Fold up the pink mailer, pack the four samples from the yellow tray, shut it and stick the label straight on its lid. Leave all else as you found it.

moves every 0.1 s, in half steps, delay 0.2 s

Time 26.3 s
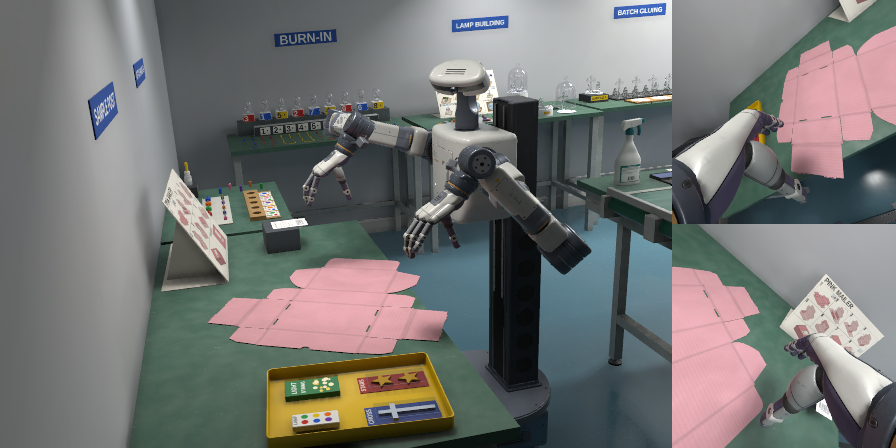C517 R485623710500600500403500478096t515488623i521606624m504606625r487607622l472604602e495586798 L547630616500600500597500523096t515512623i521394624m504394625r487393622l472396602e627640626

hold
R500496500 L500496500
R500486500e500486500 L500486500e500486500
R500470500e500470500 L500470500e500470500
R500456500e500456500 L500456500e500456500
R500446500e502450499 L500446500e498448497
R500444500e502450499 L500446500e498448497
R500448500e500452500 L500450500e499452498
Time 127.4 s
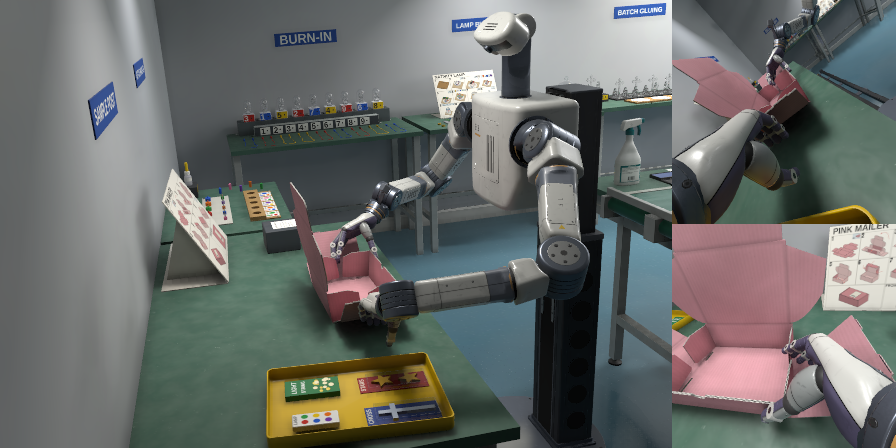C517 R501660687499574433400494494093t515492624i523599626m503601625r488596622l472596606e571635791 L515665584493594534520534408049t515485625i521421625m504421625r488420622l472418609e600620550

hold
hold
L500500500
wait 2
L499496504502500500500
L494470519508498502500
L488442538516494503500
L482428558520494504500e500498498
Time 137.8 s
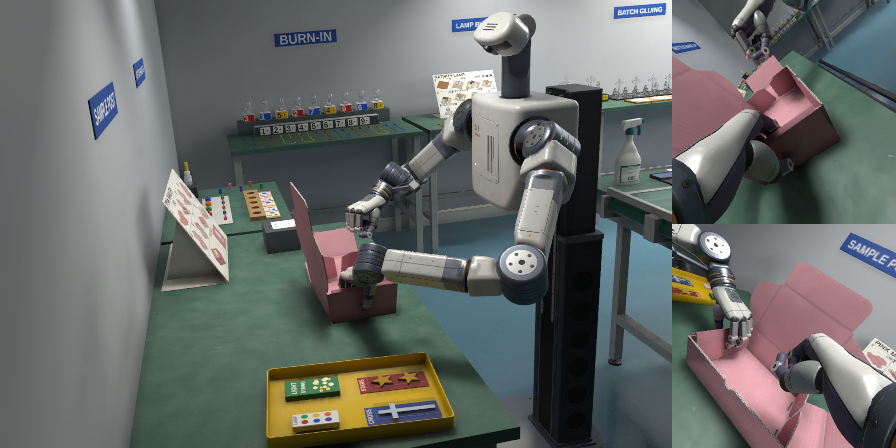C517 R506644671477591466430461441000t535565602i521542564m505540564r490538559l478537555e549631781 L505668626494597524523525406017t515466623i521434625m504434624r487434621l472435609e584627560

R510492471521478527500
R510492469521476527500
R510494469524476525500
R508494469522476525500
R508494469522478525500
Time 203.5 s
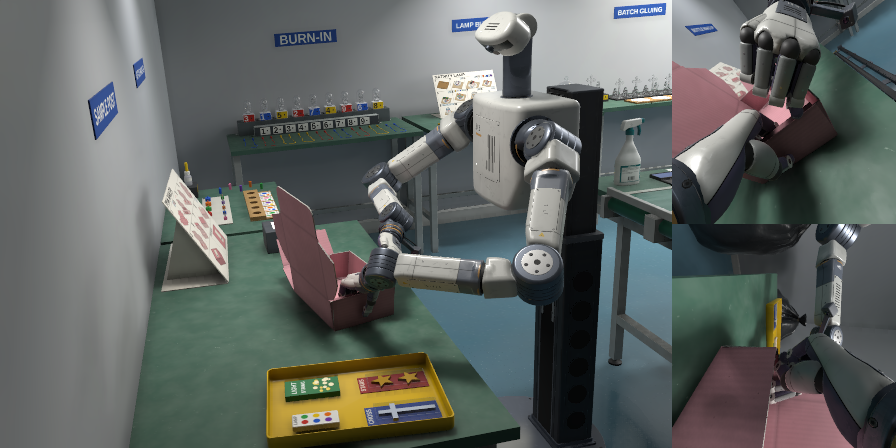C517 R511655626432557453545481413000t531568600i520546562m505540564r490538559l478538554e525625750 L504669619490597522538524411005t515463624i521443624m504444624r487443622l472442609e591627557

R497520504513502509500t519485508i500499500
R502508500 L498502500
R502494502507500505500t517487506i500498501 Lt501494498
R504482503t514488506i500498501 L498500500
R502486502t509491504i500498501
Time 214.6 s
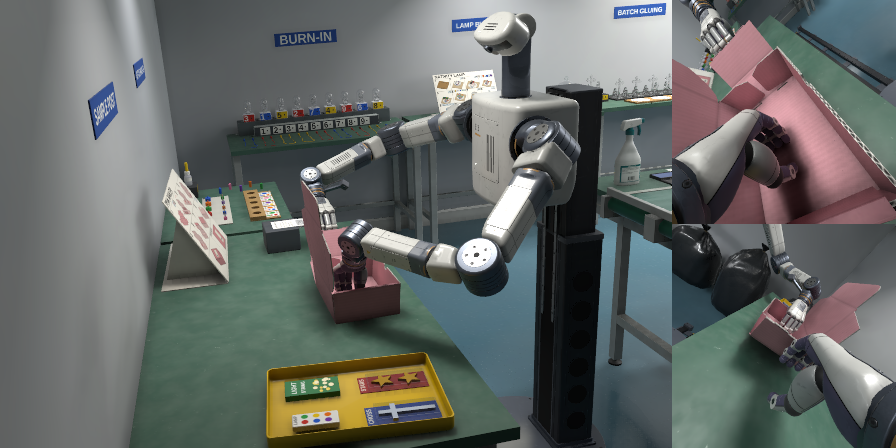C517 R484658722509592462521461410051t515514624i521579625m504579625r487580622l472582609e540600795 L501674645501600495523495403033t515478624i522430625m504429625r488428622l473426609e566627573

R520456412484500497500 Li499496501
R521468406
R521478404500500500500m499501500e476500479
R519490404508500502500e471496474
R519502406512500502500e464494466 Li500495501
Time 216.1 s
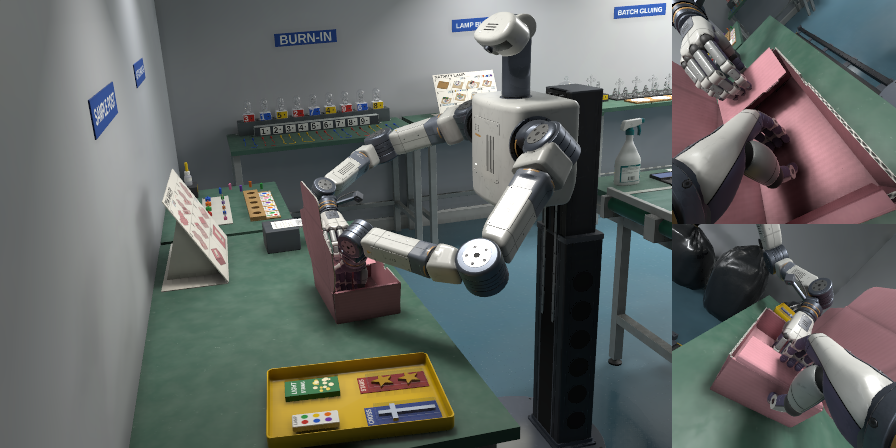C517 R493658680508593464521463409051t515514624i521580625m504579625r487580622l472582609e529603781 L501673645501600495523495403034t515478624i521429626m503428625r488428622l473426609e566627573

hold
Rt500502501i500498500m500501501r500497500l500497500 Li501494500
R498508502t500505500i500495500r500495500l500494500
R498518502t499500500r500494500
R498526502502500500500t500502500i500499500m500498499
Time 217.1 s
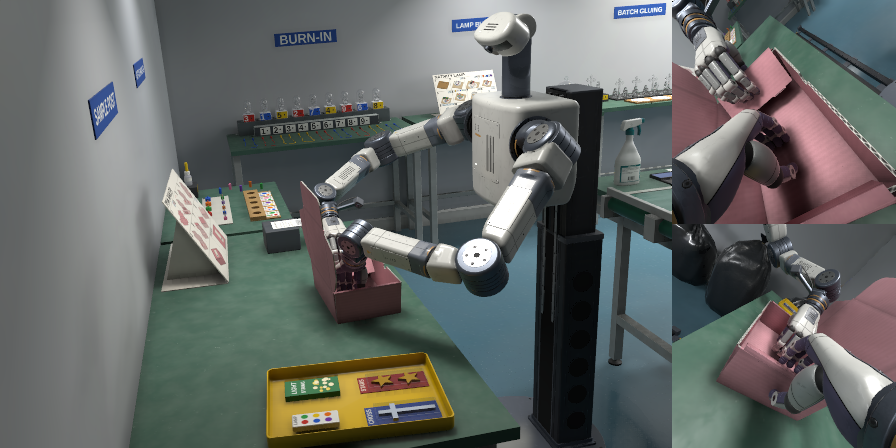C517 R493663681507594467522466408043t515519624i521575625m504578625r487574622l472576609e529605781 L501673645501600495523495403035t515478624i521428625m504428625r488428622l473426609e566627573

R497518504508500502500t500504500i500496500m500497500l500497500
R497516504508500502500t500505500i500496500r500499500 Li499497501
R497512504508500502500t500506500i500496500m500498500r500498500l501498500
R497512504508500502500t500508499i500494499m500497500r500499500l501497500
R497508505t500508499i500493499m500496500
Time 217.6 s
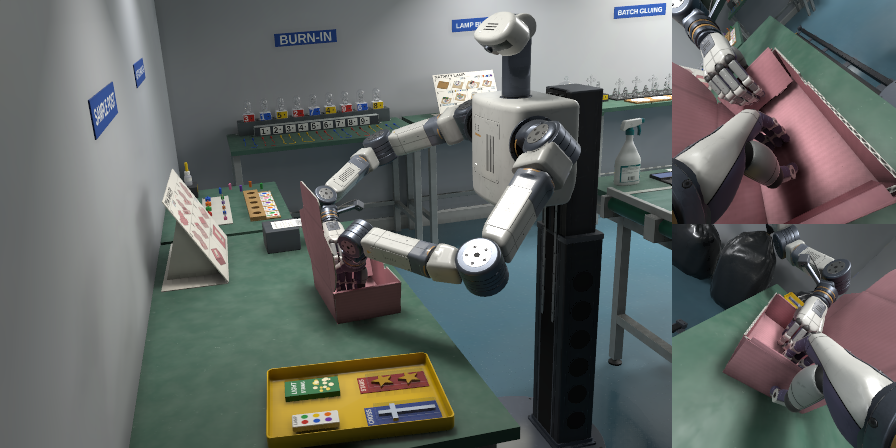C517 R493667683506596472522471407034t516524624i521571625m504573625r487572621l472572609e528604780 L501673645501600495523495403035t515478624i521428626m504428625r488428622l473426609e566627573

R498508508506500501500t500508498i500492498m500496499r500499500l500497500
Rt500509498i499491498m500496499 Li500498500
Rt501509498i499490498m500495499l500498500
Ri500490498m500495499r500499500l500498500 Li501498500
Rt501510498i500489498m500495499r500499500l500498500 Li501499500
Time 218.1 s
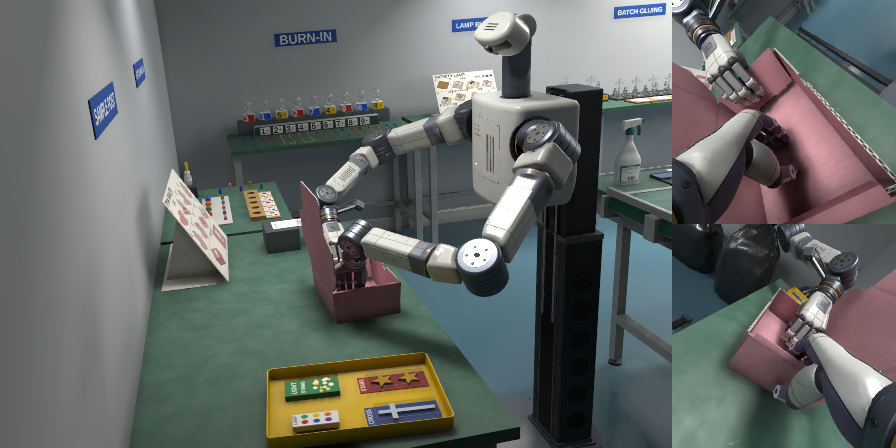C517 R492668684505597476522476406024t515530623i521569625m504570625r487570621l473568609e527603779 L501673645501600495523495403035t515478624i521428625m504428625r488428622l473426609e566627573

Rt501511497i500488497m500494498r500499500l500499500
Rt501513496i499487497r500499500l500499500 L502508498m500501500
Rt501513496m500494498r500499500
Rr500499500l500498500 Li500500501
Rr500499500 Lm499500500
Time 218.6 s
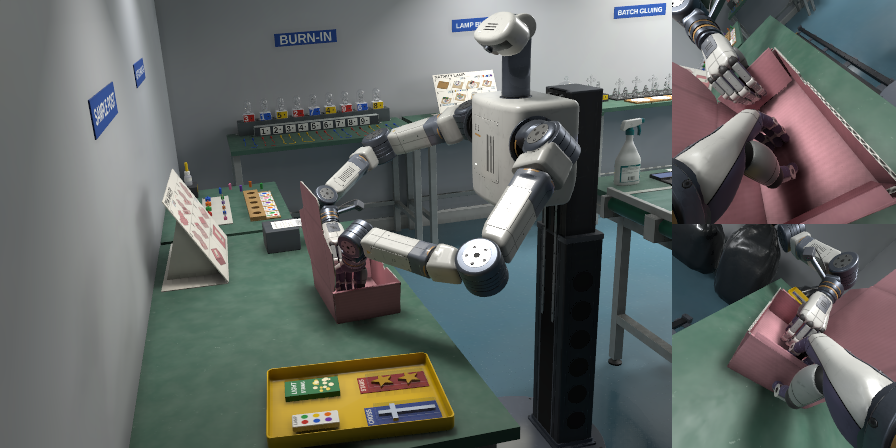C517 R492668684505597476522476406021t515532623i521566625m504568625r487569621l472567609e527603779 L501674645501600495523495403035t515478624i521428625m504428625r488428622l473426609e566627573

R498502502
L503504496
L503474496
L500436498
L502406500i500501500e483462482
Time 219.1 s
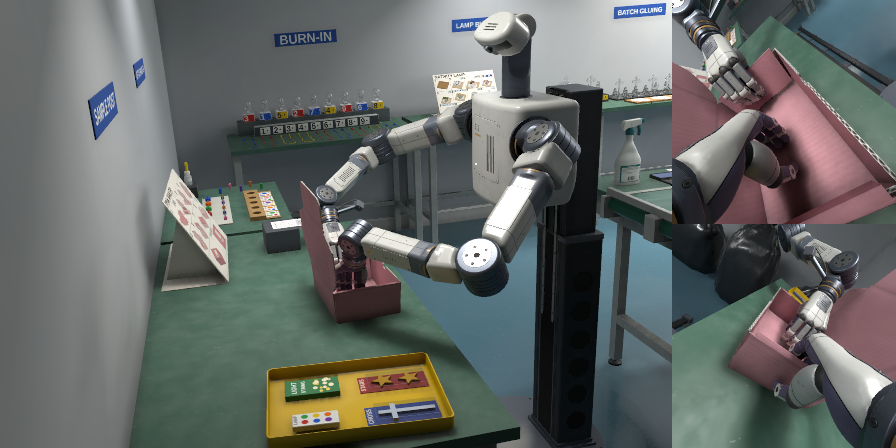C517 R492668684505597476522476406019t515532623i520565625m504567624r487568621l472566609e527603779 L501673645502600495523495403035t515478624i521427626m503429625r488428622l473426609e566627573

L507402504502498500500e486462481
L513408505504496501500e492466480
L511414504506496501500
L508442502
L504474501
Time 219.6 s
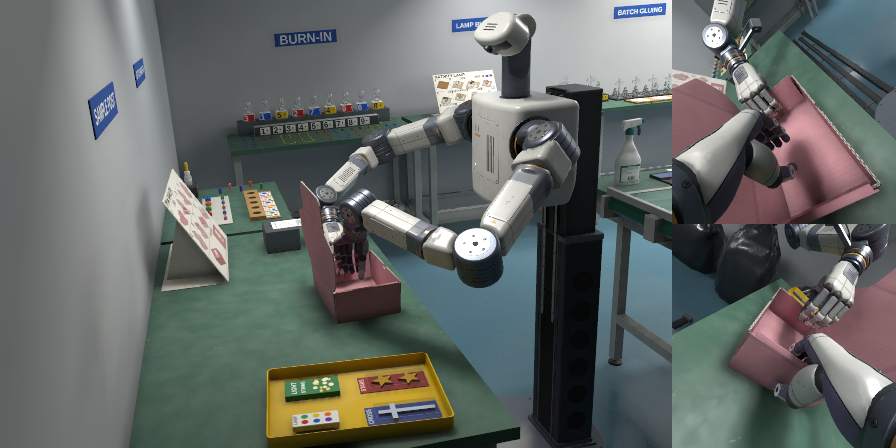C517 R492668684505597476522476406019t515532623i520565625m504567624r487568621l472566609e527603780 L503652645501600496525496403035t515478624i521428626m503429625r488428622l473426609e564620569

hold
hold
hold
Lt512495501i500491500m500496501
Lt538477494i502470497m500483503r499489501l498496500
Lt550457480i504449487m500450498r498466499l496488499
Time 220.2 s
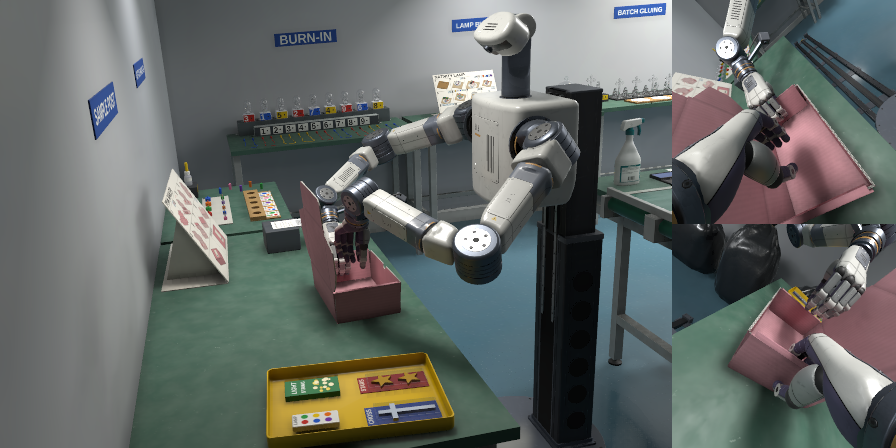C517 R492668684505597476522476406019t515532623i520565625m504566624r487568621l472566609e527603780 L504647646501600497525497403035t515478624i521428626m503429625r488428622l473426609e563617568

Lt538442463i505443474m501434484r496448491l491470491
Lt504440456i503464479m501447480r496447479l490461481
Lt489460469r498468482l493470482
Lt489482486i501495495m500492493r499486489l497486489
Rt501512497i500488496m500495499r500499500l500498499 Lt495498500i500514510m500505503r500497498
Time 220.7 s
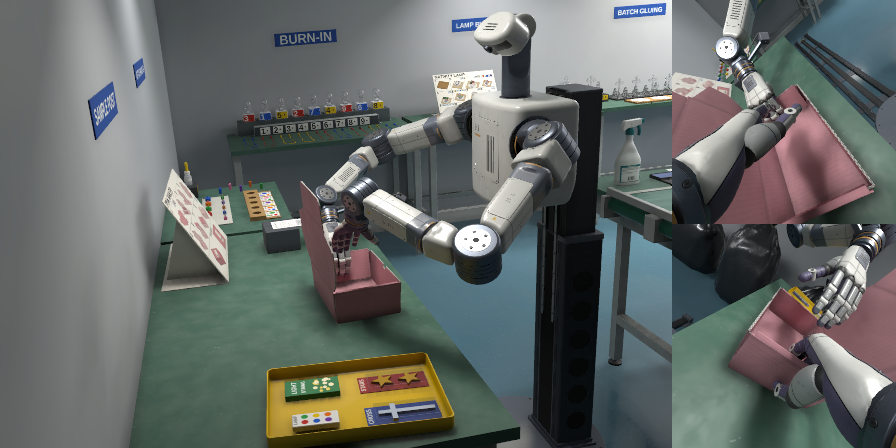C517 R492668684505597476522476406019t515532623i520565625m504566624r487568621l472566609e527603780 L504647646501600497525497403034t567408583i526362603m504356612r483368609l463390597e563617568

Lt501511511i497560517m500547518r501522514l500507505
Lt494521519i495592489m501594498r504570514l505539515
Lt482529521i495575450m501593457r506596477l514574495
Lt478524515i498535451m501553442r506572444l515568461
Lt483512505m500513462r503529448l519532451
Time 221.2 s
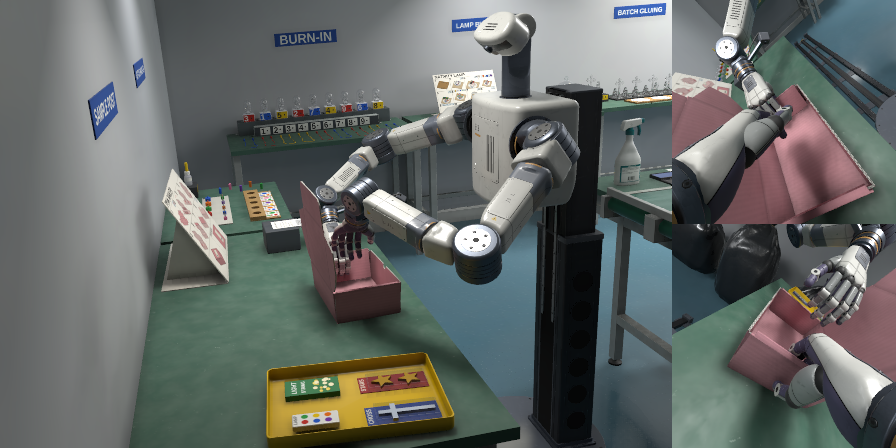C517 R492668684505597476522476406018t515532623i521565625m504566625r487567621l472566609e527603780 L504647646501600497525497403000t555414592i521443606m505430620r486413621l462410604e563617568

Lt493506501i500500494l506505473
Lt498504500i500499495m500500493l500500492
L500498502t499504501r500499495l500500497
L503492515495500513500t499502501
L508486530492500529500l500500498
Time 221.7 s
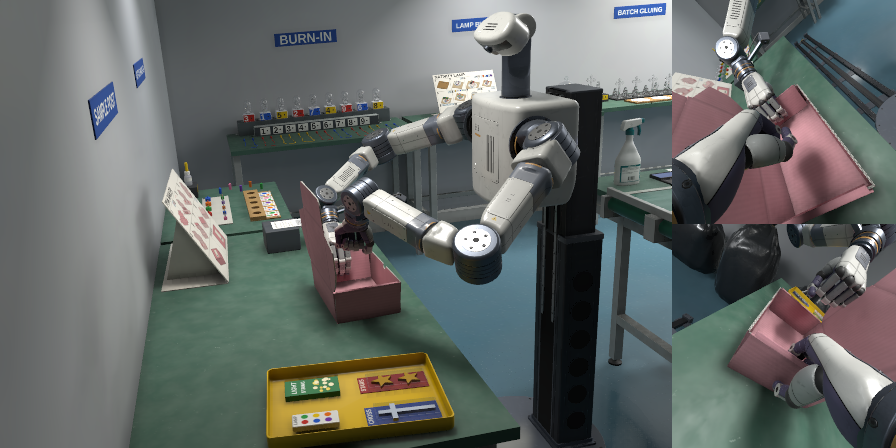C517 R492668684505597477522476406018t515532623i521565625m504566625r487567621l472565609e527602780 L504647646501600497525497403000t535433601i521459565m505460566r490463563l479463557e563617568

L512482543488502540500
L512482543488502540500
L510482543487502542500
L510482543487502542500
L511486545487502542500
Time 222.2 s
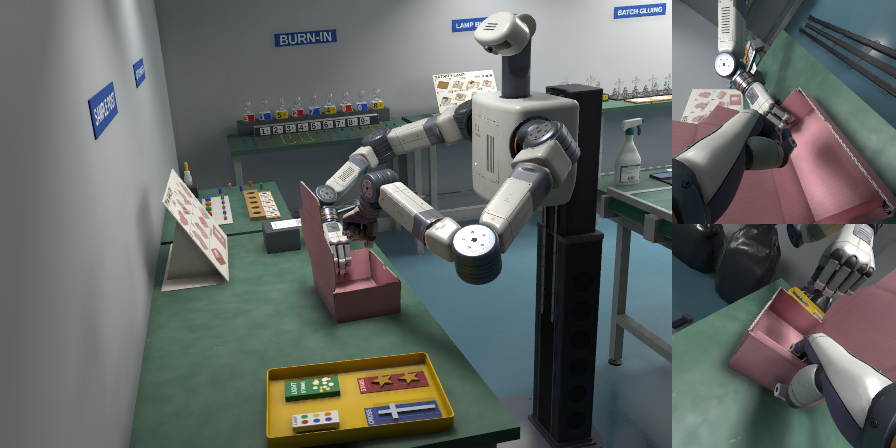C517 R492668684505597477522476406018t515532623i521565625m504566625r487567621l472565609e527602780 L505643653476596489525496403000t535435602i520458564m505460564r490463559l478463555e563618568

L509488549488502540500
L506492552488502540500
L501496557486502540500
L497506567485504542500
L491518578484504540500
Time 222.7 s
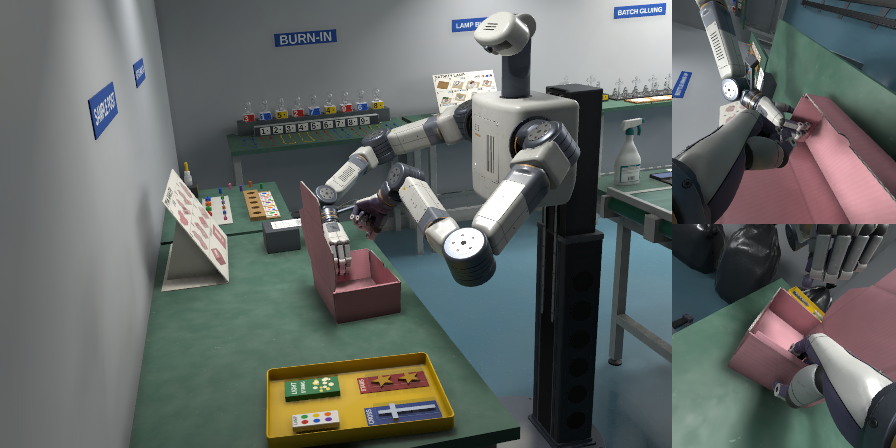C517 R492668684505597477522476406018t515532623i521565625m504566625r487567621l472565609e527602780 L506640664444581480525494403000t535435602i520458564m505460564r490463559l478463555e560621574

L480538588485502536500
L472554588488502528500
L477546563492502519500
hold
L495504503
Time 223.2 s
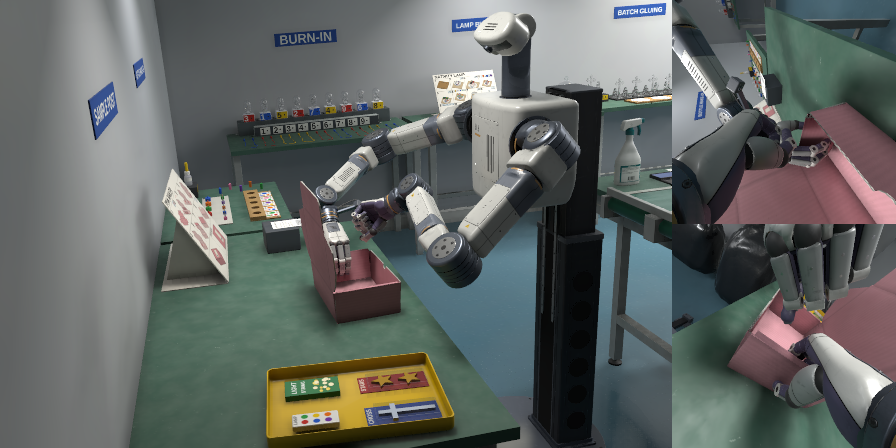C517 R492668684505597477522476406018t515532623i521565625m504566625r487567621l472565609e527602779 L501646683424559474525490404000t535435602i520458564m505460564r490463559l478463555e555629592

hold
hold
Rt501506499i500494499m500497499r500499500l500499500 L500514500504500501500
Rt500501500i500499500m500499500r500499500l500499500 L500528498508500502500
Rt500499500i500501500m500501500r500502500l500501500 L501534496510500502500
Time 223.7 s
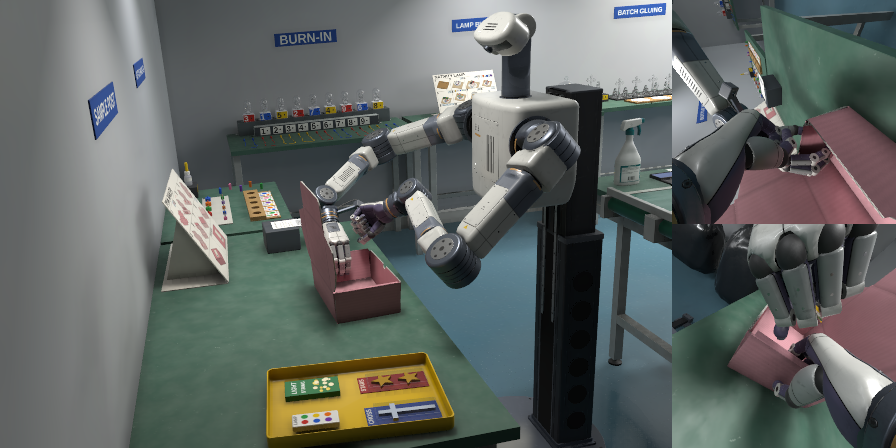C517 R492668684505597477522476406018t515532623i521564625m504566625r487567621l472565609e527602780 L500648685422557474525490404000t535435602i520458564m505460564r490463559l478463554e555631595

Rt500499500m500501500 L501526494510500502500
Rl500501500 L501520494510500502500
Rr500499500 L501518494510500502500
L501518494510500502500
L499516494508498502500t502501501
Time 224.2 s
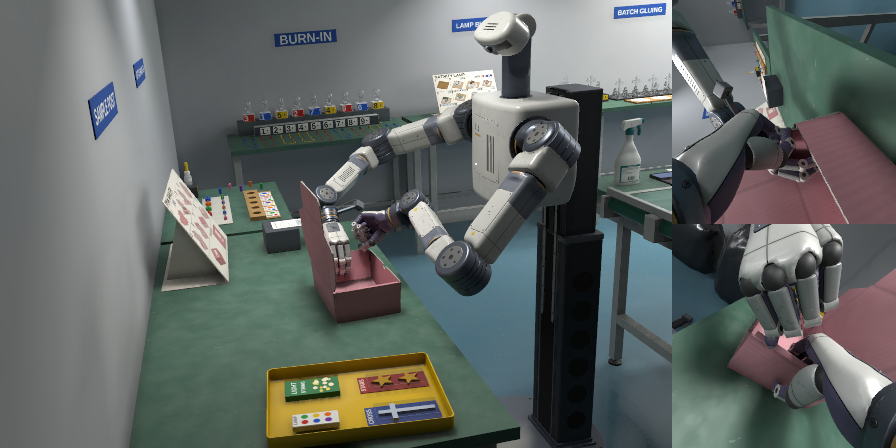C517 R492668684505597476522476406023t515530623i521567625m504568625r487569621l472567609e527603780 L501653684421557479525499403000t533434601i520458563m505460564r490463559l478463554e560635592

Rt500501499
Rt500502499i500498499m500499499 L498514498500500500500t503502503
Rr500499500 Lt503503503
Lt504503503
Lt504503504
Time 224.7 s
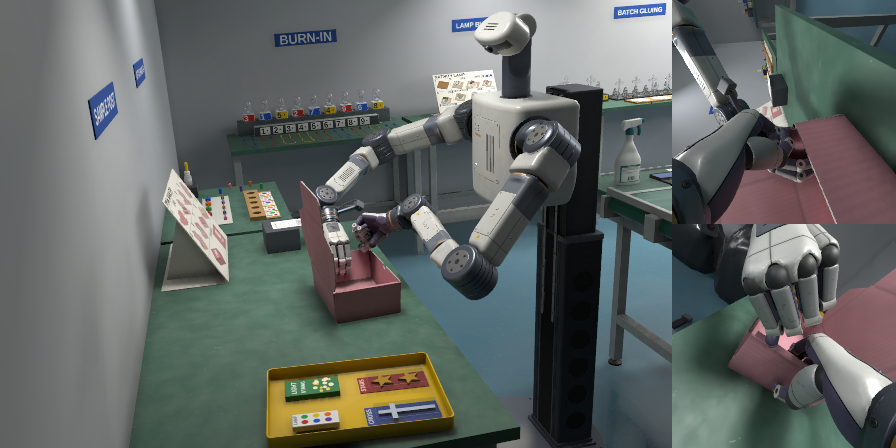C517 R492668684505597476522476406022t515530623i521567625m504568625r487568621l472567609e527603780 L501653684420558482525505403000t533433600i520458563m505460564r490463559l478463554e563637590

hold
Ri500498500 Lt504503504
R498502502t501502500 Lt505504504
Ri500497500
Rt501503500m500498500r500499500 Lt505504504
hold
Ri499497499 Lt505505504
Rr500499499 Lt506505504
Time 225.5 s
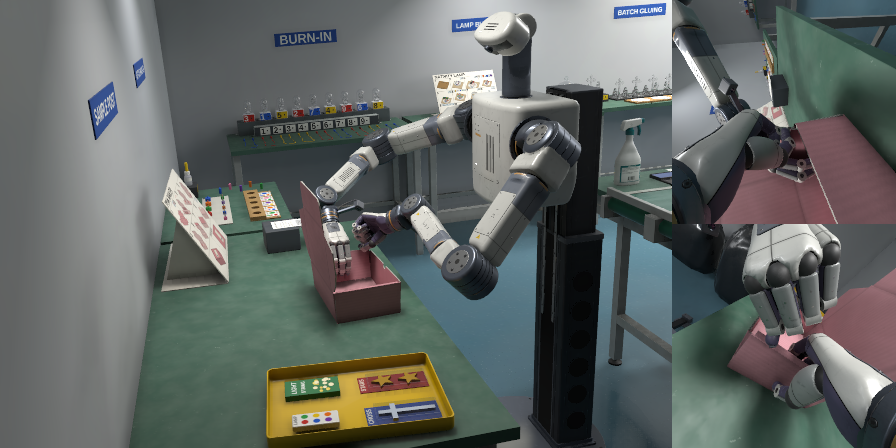C517 R492668684505597476522476406022t515530623i521566625m504567625r487567621l472567609e527603779 L501653684420558482525505403000t533434601i520458563m505460564r490463559l478463554e563637590

Rt501508499i500495499m500498500r500499500l500497500 L501514496498498500500
R498502502t502518494i500489497m500495498r500498500 L501510496500498500500
Rt503527489i500485495m500492497r500497500 L501508496
Rr500497499 L500508498t505505504
Ri499486495m500493498r500497499 L500508498e496496497
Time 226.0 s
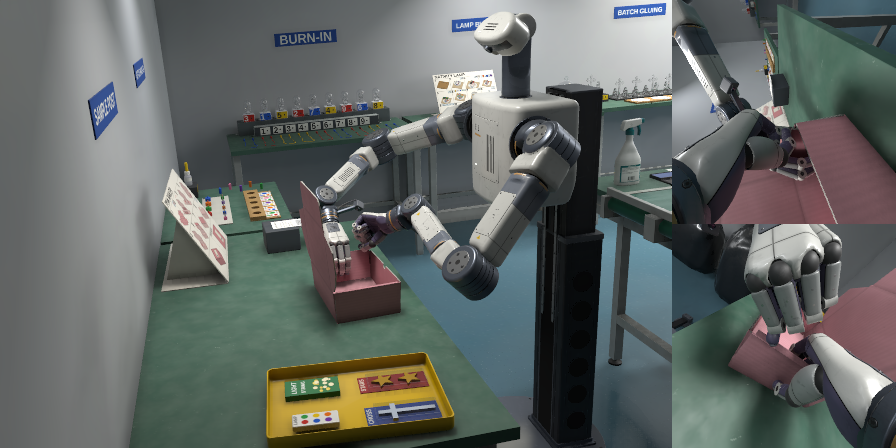C517 R492669685505597476522476406016t515534623i521564625m504565624r487566621l472566609e527603780 L501653684420558482526506404000t535434602i520458563m505460564r490463559l478463554e563637590

Rr500497499l500497500 L500508498
Rt503522491
Ri500487496
Ri500488496l501497500 Lt503503503
hold
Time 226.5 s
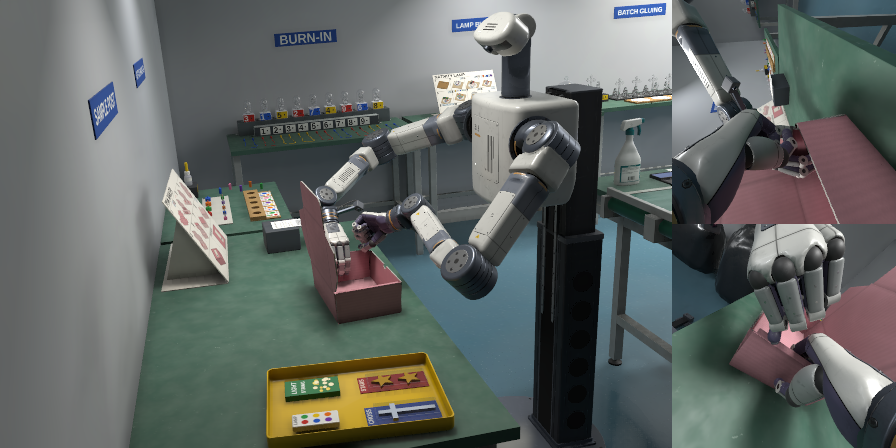C517 R492669685505597477523476406011t515536622i521561624m504563624r487564621l472565609e527603780 L500653684420558482526506404000t536435602i520458563m505460564r490463559l478463555e563636590

hold
Lt502503502
Rl500496499
hold
Lt502503502
hold
L501512496t501503502
L501516496t501502502
L501520494
L501522494498498500500
Ri500489496 L501524494500498500500
Rt502522491 L501526494t504504504
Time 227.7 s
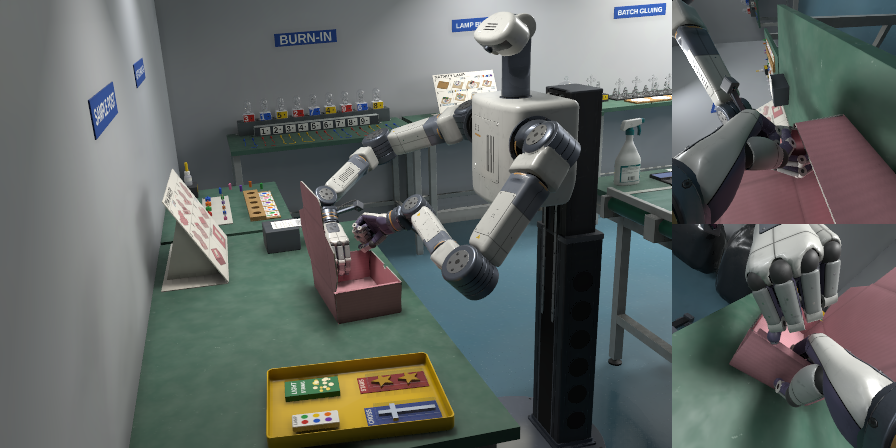C517 R492669685505597477523476406010t515536622i521561624m504562624r487564621l472564609e527603780 L501653684420558482526506404000t533434601i520458563m505460564r490463559l478463554e563636589

L499526494500500500500
Rt503523490i499488496m501495498l501496499
Lt506505505
Rt503522491
Rm500496499 Lt507505505
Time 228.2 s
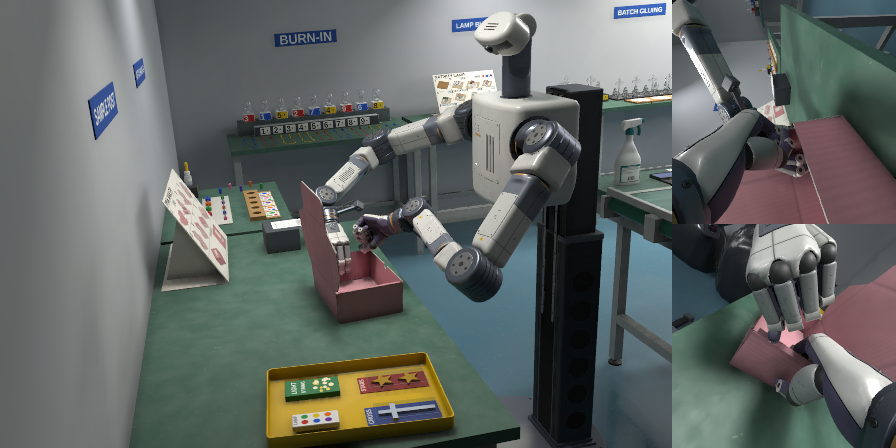C517 R492669685505597477523476405007t515538622i521559624m504561624r487563620l472564609e527603780 L501654683420558484526509404000t532434600i520458563m505460564r490463559l478463554e565637588

hold
Lt508506506
Ri500491497m500497499
Lt508506506
Lt509506506
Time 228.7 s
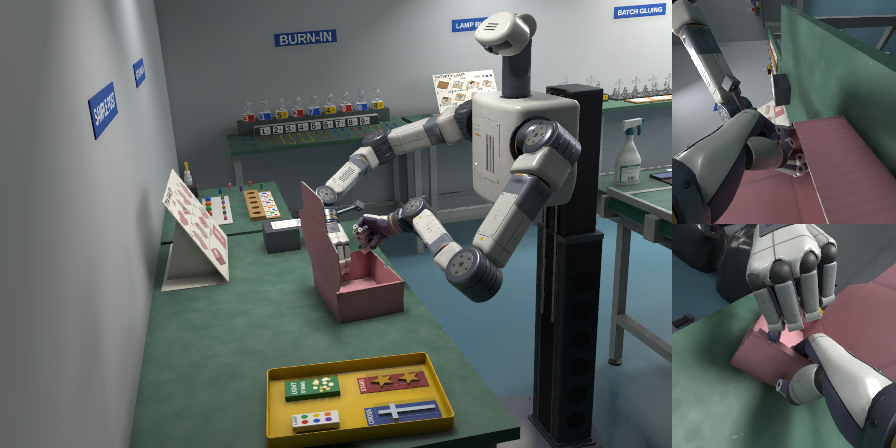C517 R492669685505597477523477405005t515538622i520558624m504559624r487562620l472563609e527603779 L501654683420558484526510404000t533434600i520458563m505460564r490463559l478463555e565637588

hold
R499498496t503518493i500493497m500498499 Lt509507505
R498502500t502513495i500496498m500499500r500500501 Lt509507505
R500504502t502510497i500498499m500501500r500501501
Rt501507498i500499500 Lt510507505
Rt501505499i500499500m500501500r500499500l501497499 Lt510508505
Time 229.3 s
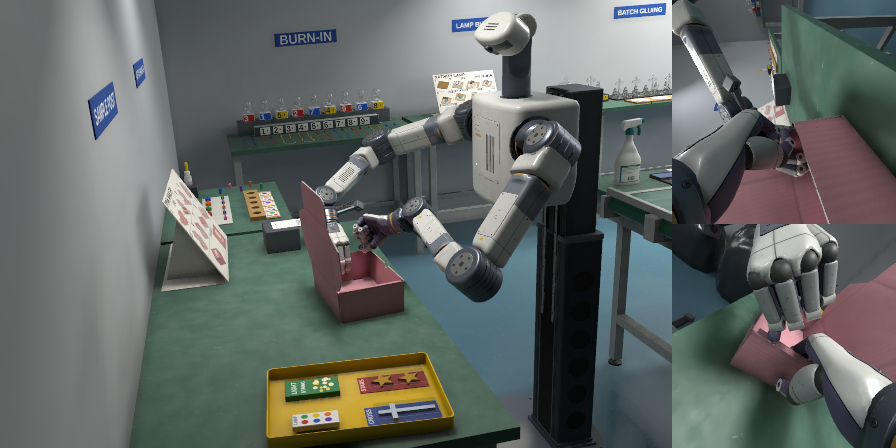C517 R492669685505597477523476406005t515539622i521558624m504559624r487562620l472563609e527603779 L501654683420558484526510404000t533434601i520458563m505460564r490463559l478463554e565637588

Rt501504499i500499500
R498504500 Lt509508506
Rm500498500l501498500 L500526498
hold
Rt502504499m500499500l500498500 L501530496494496499500t509508506
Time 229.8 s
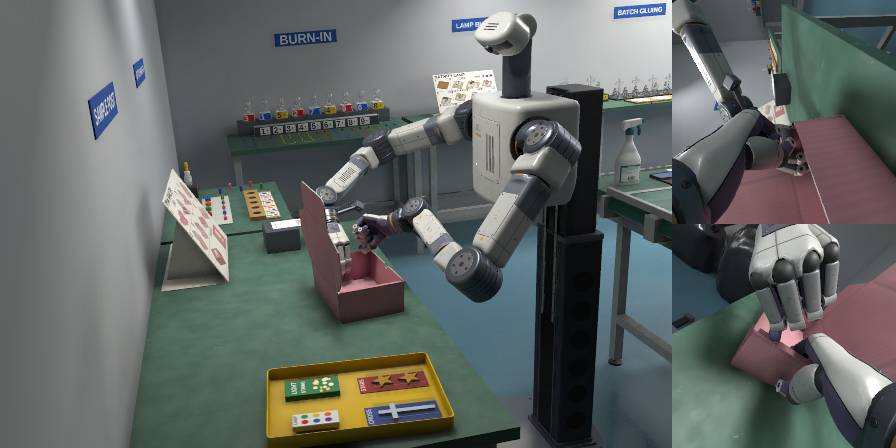C517 R492669685505597477523476406007t514538623i521559625m504561624r487562621l472564609e527603780 L501654683420558484526510404000t534434601i520458563m505460564r490463559l478463554e565637588

Rl500497499 L501534496494494499500
L501538494496494499500t508508506
Ri500499500 L501540494498498500500t509509507
L501542494498498500500t509509507
L499544494498498500500t509510508
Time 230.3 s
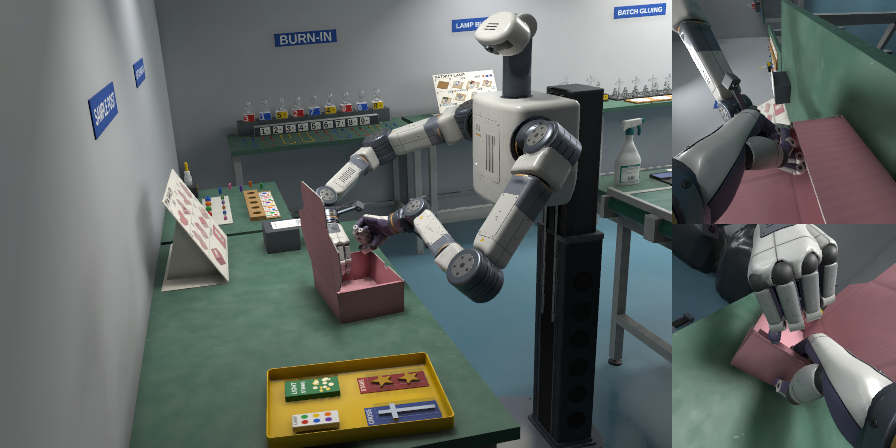C517 R492669685505597477523476406007t515537623i521559625m504560624r487562621l472564609e527603780 L501654683420558483528510405000t533434601i520458563m505460564r490463559l478463554e566638589

L499544496498498500500
Rt502504499 Lt510511509
Rl501498500 L499542496494500499500
hold
Lt512512509
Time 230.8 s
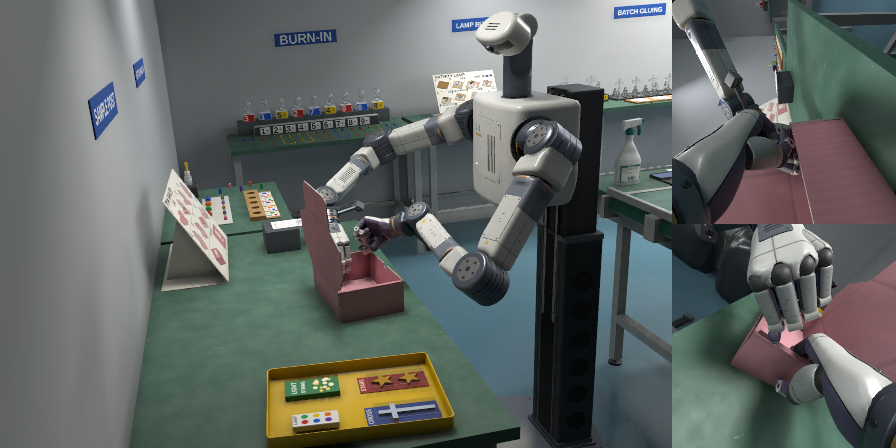C517 R493669685505597477523476406007t515537623i521559625m504560624r487562621l472564609e527603780 L501655683420558485528516405000t531433600i520458563m505460564r490463559l478463554e568640588

hold
hold
Rt503507498i500498499m500499499 L499538494490498498500t512513509
Rt503514496i500495498m500497499r500499500l500497499 L499534494488496498500
Rt504517494i500493497m500496498 L499530494486496497500t513513510
Rm500496499r500498500 L501526496484498497500t512513510
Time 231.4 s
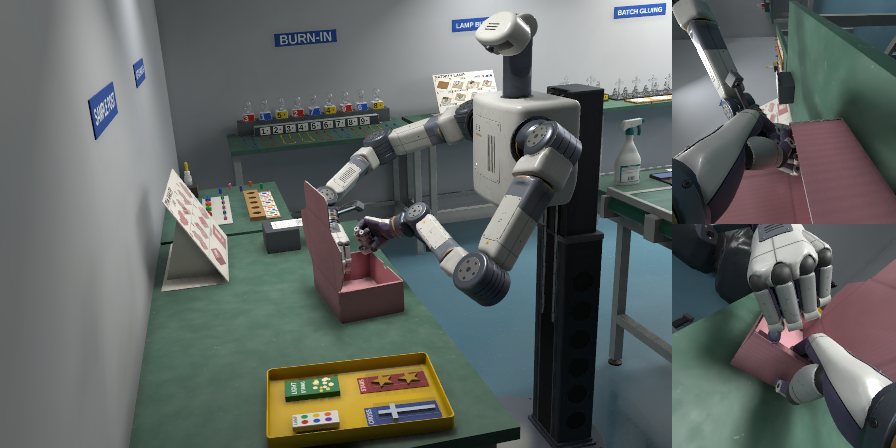C517 R493669685505597477523476406007t515537623i521558625m504560624r487562621l472564609e527603780 L501655682419557486528516405000t531433600i520458563m505460564r490463559l478463554e569640588

Ri499493498 L501522496t511514510
L501520496486500497500t511514510
Rm500496498r501497499 L499518496
L499516496
Lt511513509
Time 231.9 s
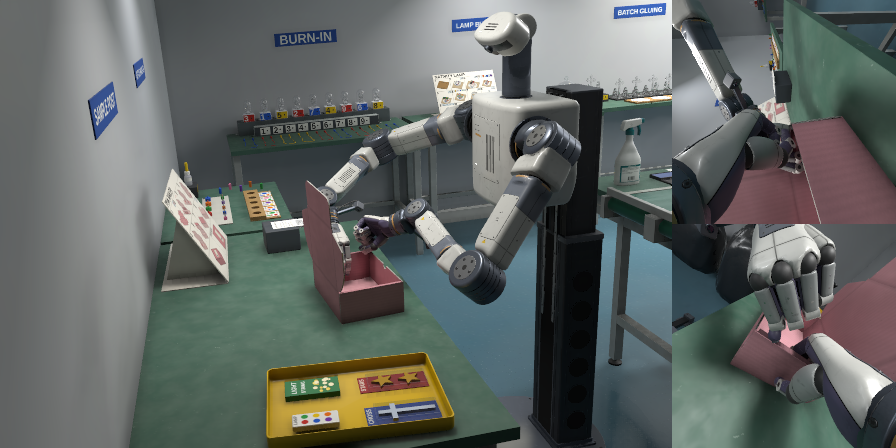C517 R492669685505597477523476406005t515539623i521558625m504559624r487562621l472564609e527603780 L501654683420558482529511405000t533434601i520458563m505460564r490463559l478463554e567639589

Rr500498499
hold
Lt509513508
hold
Rt503511496i500496498m500497499r500499500l500498500 L501516494
Rt503508498i500497499m500498500 L499506496t508512508
Rt502505499i500499500m500499500 L498488498
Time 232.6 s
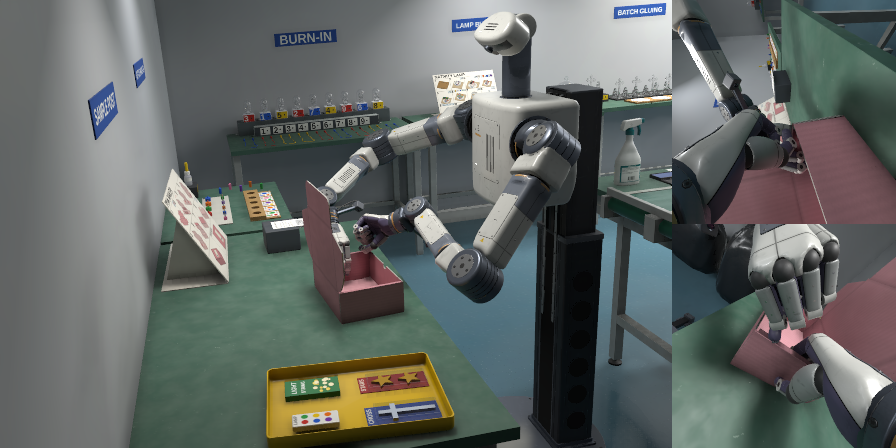C517 R492669685505597477523476406005t515539623i521558625m504559624r488561621l472564609e527603780 L501654683420557481529510405000t535435602i520458563m505460564r490463559l478463555e566639590

Rt502503499i500499500 L498470500t506511507
Rt502503499 L498466500t505510505
Rt501502500i500499500r500499500l500497500 Lt498499499
Ri500500499m500499500 Lt494491494
Rt501502500 L500500500t493489493
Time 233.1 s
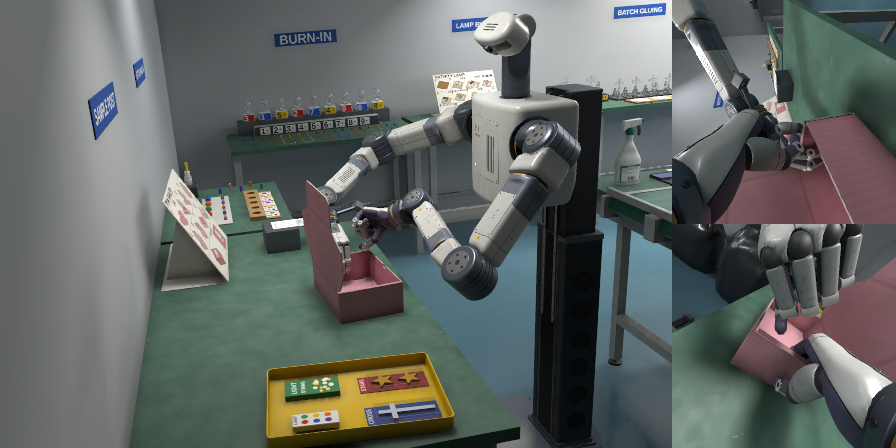C517 R492669685505597477523476406007t516537623i521559625m504560625r488561621l472564609e527603780 L501648683421558480529508405000t542447610i520458563m505460564r490463559l478463555e563637590

Rt501503499i500499500l500497499
Rt500502499 L503494496498500500500t498496497e493490495
Rt500501500i500499500l500499500 L517468475490502498500
Rt500499500i500501500m500501500r500501500l500502500 L533442447483502494500
Rt500497500i500504500m500504500r500504500l500504500 L540440420488494487500
